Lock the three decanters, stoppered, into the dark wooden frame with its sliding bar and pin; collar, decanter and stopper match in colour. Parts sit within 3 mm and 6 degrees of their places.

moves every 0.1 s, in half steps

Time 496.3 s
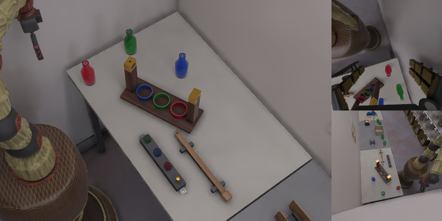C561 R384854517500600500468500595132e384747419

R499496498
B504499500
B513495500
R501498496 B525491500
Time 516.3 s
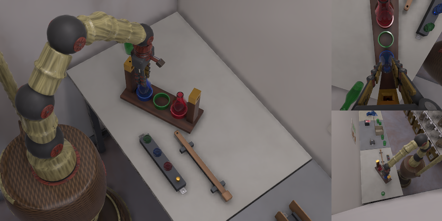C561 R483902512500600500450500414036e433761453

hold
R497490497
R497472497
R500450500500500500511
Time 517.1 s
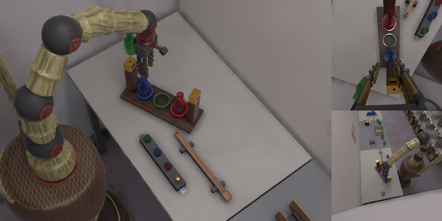C561 R488886517500600500450500414045e431758451

R528454591
R507472606
R479494610
R460508609
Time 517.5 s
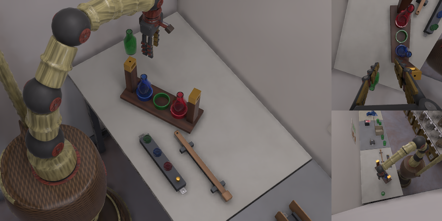C561 R490880537499600499450499414049e435763462

R443522604502500499500
R436528598
R430534592
R429536588
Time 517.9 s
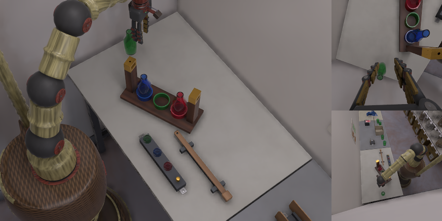C561 R479886558500600499450499414049e434769475

R431540580
R438540570
R457536548
R473530528504502501500
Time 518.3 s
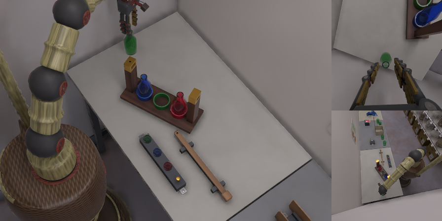C561 R467894573500600499450499414049e431777486

R489520509
R496510499
hold
hold
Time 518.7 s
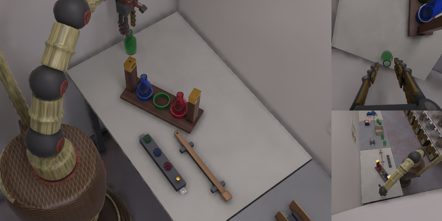C561 R466897574500600500449500414049e431778488

hold
R499506498
R499518498
R499532496
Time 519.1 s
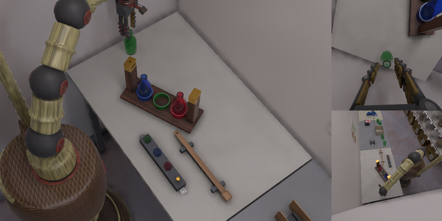C561 R465900574500600500449500414049e431779488

R499538498501500498469
R499532498
R497520497
R499506496
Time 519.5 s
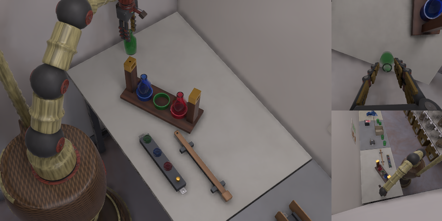C561 R466906575500600500449500414045e432782490

hold
R499496496
hold
hold
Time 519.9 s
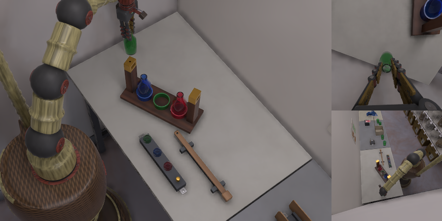C561 R466906574500600500449501414027e432782490

hold
hold
R499486498
R501474496
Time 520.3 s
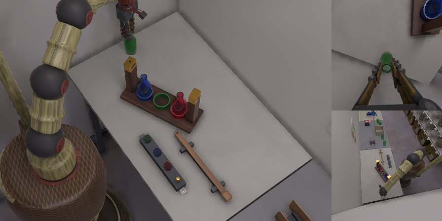C561 R466905574500600500449500414027e432781490

R511464482
R528462462
R547460437
R563456420
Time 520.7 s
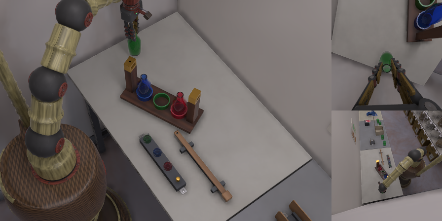C561 R472899566500600501449501414026e433776484

R572456410
R572458408
R572460408498498499500
R570462408
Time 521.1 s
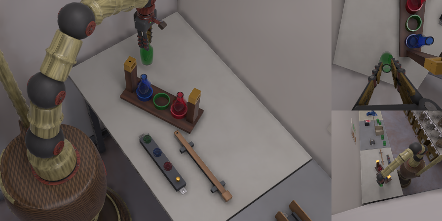C561 R487891548500600501450501414026e437769472

R568460407
R567462405
R562464399
R555468395
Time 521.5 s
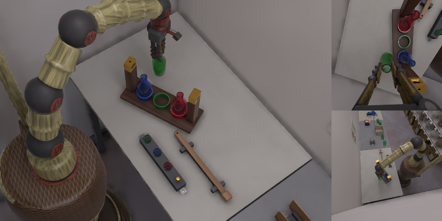C561 R500885529500600501450501414026e439764461

R540478391
R524492388
R499512394
R483526408
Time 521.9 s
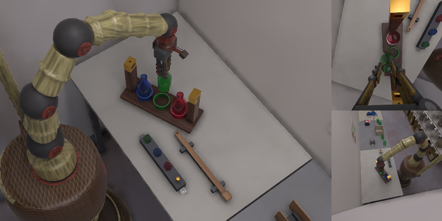C561 R504885508500600501450501414026e438760449

R479534436
R486532463
R494522486
R497510495
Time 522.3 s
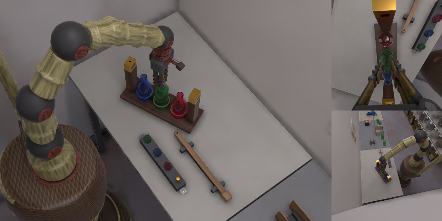C561 R502891501500600500450500414026e437759447

hold
hold
R497496495500500500500
hold
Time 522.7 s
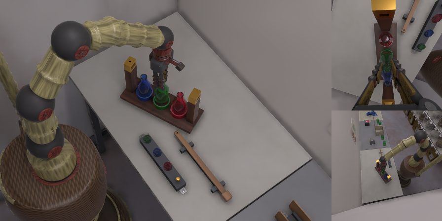C561 R502892501500600500450500414026e437759447

hold
R499502498
R497510497
R497516497
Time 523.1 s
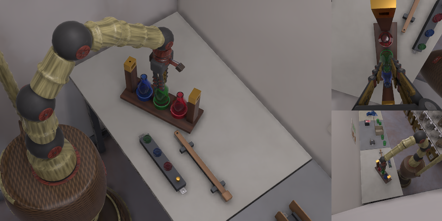C561 R502893501500600500450500414026e438760447

R499520498
R499526498
R499530498
R499524498
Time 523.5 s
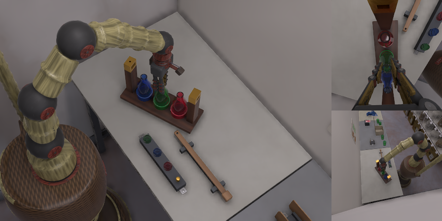C561 R502899501500600500450500414026e440762449

R499516498
hold
hold
hold
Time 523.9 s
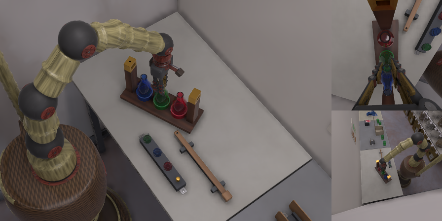C561 R502901501500600500450500414026e441763450

hold
R499498498500500500512
hold
hold
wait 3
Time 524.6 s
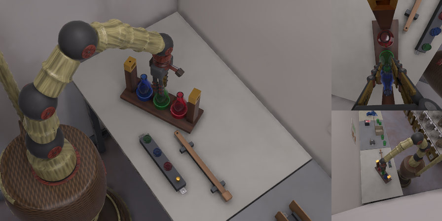C561 R502901501500600500450500414035e441763450

hold
hold
R499494498
R499474498
R499454496
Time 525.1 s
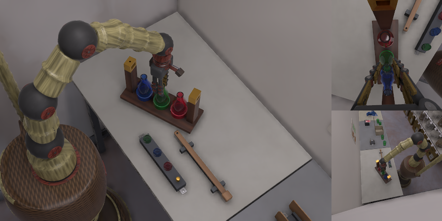C561 R502900501500600500450500414039e441762450

R499442487
R500448473500500500517
R501466446500502500500
R504488422
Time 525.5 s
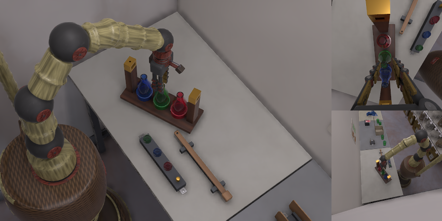C561 R502890496501600500449501414039e436758444

R503510403500504500500
R503518395500506500500
R496526391500508500500
R492532391498508499500
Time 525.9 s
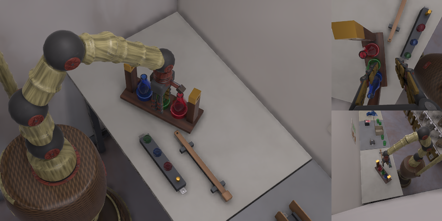C561 R502894476500600501446501416056e434756435

R489538395498508499500
R486544396498506499500
R486550398498506499500
R485552402498506499500
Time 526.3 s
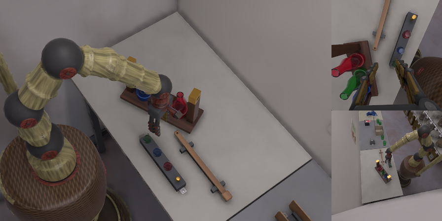C561 R500903456501600501442501418056e434757429

R488550413498506499500
R488546428
R491538452
R495530474
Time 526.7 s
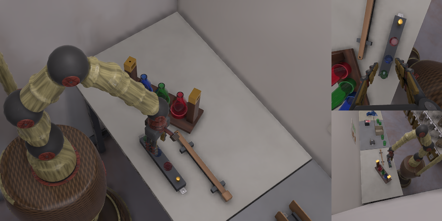C561 R498913441500600501440501420056e438759426

R499518489
R499508496
hold
hold
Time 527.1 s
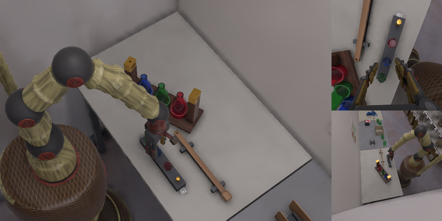C561 R498916440501600500440500420056e440760426

hold
R498510499
R499522498
R499536498
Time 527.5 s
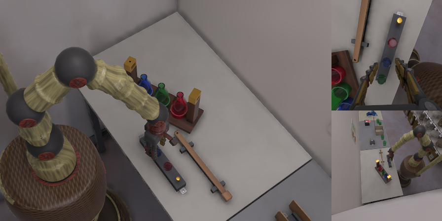C561 R498919440501600500440500420056e442762427

R501538498500502500469
R498534499
R498522499
R499510498
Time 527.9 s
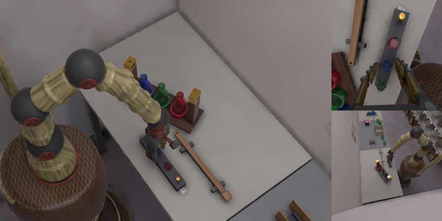C561 R498926440500600500439500420053e447765428

hold
hold
hold
hold
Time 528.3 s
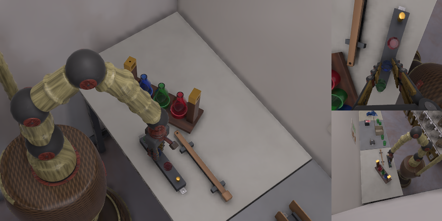C561 R498926440501600500440500420034e448766428

hold
hold
R498486499
R498476499
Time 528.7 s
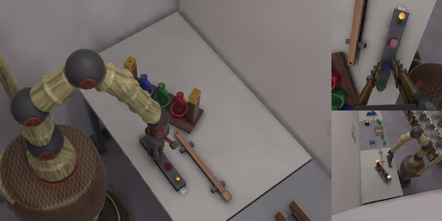C561 R498925440501600500439500420033e448765428

R498464499
R498458499
R496450513
R491446531
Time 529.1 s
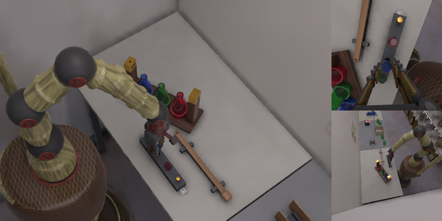C561 R498916442501600500440500420033e441761427

R486436556499496502500
R483430574
R481426586502494501500
R478430590502494501500
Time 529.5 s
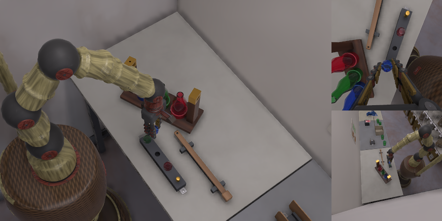C561 R494903457501600499442500419033e431756429

R479432588502494501500
R479436588501494502500
R477446593501494502500
R478456600502494501500
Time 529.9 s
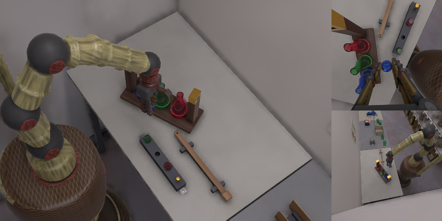C561 R490892476501600499445499416033e425754432

R478464604502494501500
R480466607504492501500
R480468607
R478472604502496501500
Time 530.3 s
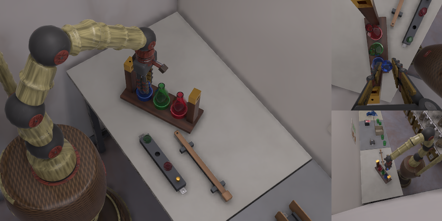C561 R486885497501600499449499414033e425754438

R480478592
R485486575
R491500547
R495510524
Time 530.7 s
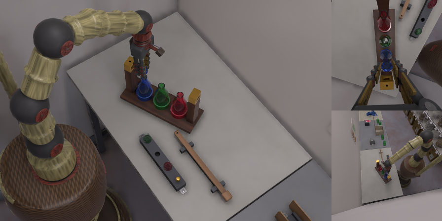C561 R483884511500600499449499414033e426755445

R496512505
R498506499502500501500
hold
hold
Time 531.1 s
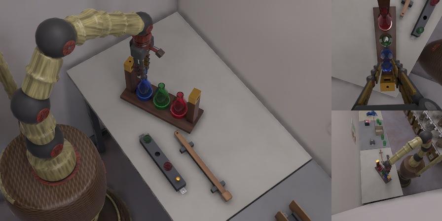C561 R483886512500600500449500414033e427756446

hold
R499502498
R499508496
R499514496
R499516496
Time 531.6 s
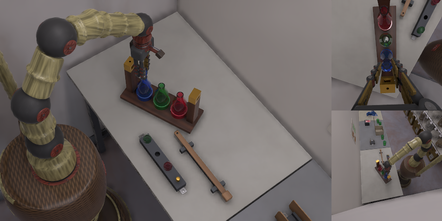C561 R483888512500600500449500414033e428757447

R499520498e515504519
R499520498
R499516498
R499512498
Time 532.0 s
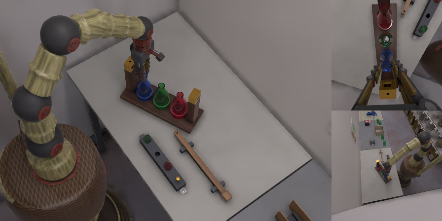C561 R483893512500600499449500414033e430757450

hold
hold
R499496498
R499496498500500500500
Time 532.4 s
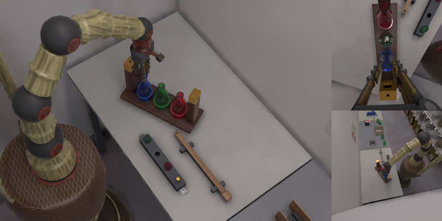C561 R483893512500600500449500414033e430758450

hold
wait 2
R499496498500500500512
hold
hold
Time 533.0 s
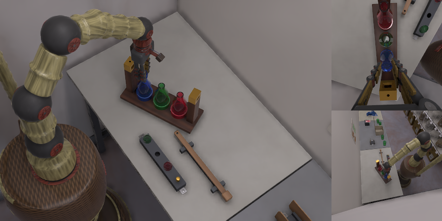C561 R483893512500600500449500414033e430758450

hold
hold
hold
hold
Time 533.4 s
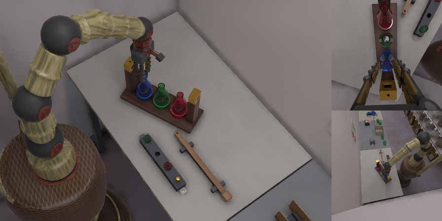C561 R483893512500600500449500414045e430758450

hold
R499490498
R499470496
R498452491500500500511
R502444478
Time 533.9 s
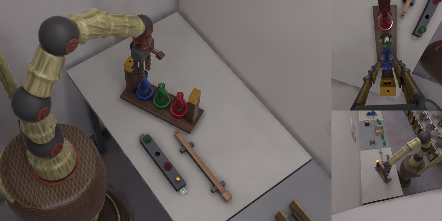C561 R484888512500600500449500414045e428756448

R506454456
R516472423
R519494397
R516520386
